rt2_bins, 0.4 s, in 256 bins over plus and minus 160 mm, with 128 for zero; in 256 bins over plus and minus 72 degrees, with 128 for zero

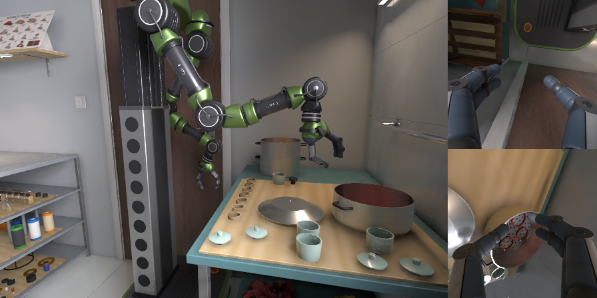R 661 -177 979, 53 21 -82, 72 40 56, 38, tips 0 -28 145, 12 27 146, -12 27 147. L 107 219 711, 15 0 -99, -99 0 -15, 64, tips 0 41 145, 12 -40 146, -12 -40 146. Base. Camera 506 -1052 1163, -23 96 -18, 97 23 -1

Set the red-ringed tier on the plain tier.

0 127 83 100 131 134 91 177 128 128 128 128 128 128 128 128 128 128 128 128 128 128 128 125 128 128 128 128 128 128 128 128 128 128 128 128
